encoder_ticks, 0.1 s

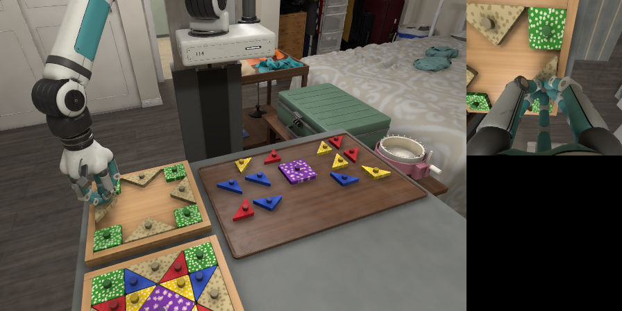R joints 37 54 82 0 44 99, 556 -370 76, -1 1 -100, -72 -69 0, 9, tips 0 -13 146, 12 -4 146, 7 10 147, -8 10 146, -12 -3 147. Torso joints 712. Base. Camera 1124 -173 537, -80 18 -58, 25 97 -4
2467,2667,2976,2050,2553,3177,9,0,-13,146,12,-4,146,7,10,147,-8,10,146,-12,-3,147,712,0,0,2048

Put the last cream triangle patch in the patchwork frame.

2467,2669,2974,2043,2551,3191,0,0,-9,144,5,-3,143,4,6,145,-6,7,144,-7,-1,145,712,0,0,2048
